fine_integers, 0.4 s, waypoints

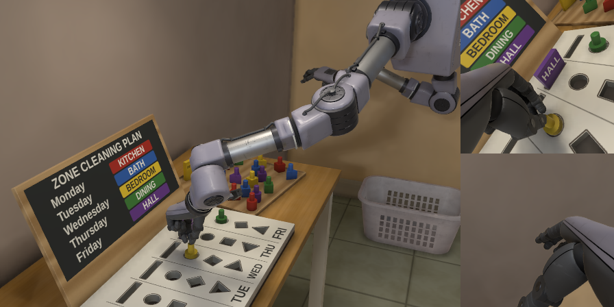R 482 -303 211, 52 -44 -73, 82 1 57, 96, tips 15 -12 123, 26 105 124, 5 106 125, -16 106 122, -40 102 103. L 343 705 78, 3 -2 -100, -94 33 -4, 0, tips 16 -42 122, 21 -57 125, 5 -56 124, -11 -41 61, -27 -38 55. Base. Camera -326 1542 745, 51 -77 -38, -83 -55 0
48227,-30270,21140,18106,15769,1402,9600,1502,-1205,12306,2592,10542,12444,500,10633,12532,-1610,10618,12174,-3972,10202,10318,34300,70465,7815,-18002,25510,-501,0,1557,-4195,12243,2134,-5720,12501,500,-5601,12424,-1145,-4054,6100,-2723,-3805,5475,0,0,0

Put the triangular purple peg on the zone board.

48197,-30291,21131,18106,15770,1399,9600,1499,-1201,12307,2591,10539,12445,500,10631,12533,-1610,10615,12175,-3972,10200,10320,34196,70434,7658,-18005,25518,-487,2609,1464,-2647,12444,2234,-6720,12501,500,-6701,12524,-1145,-3954,6600,-2723,-3805,5975,6,4,1
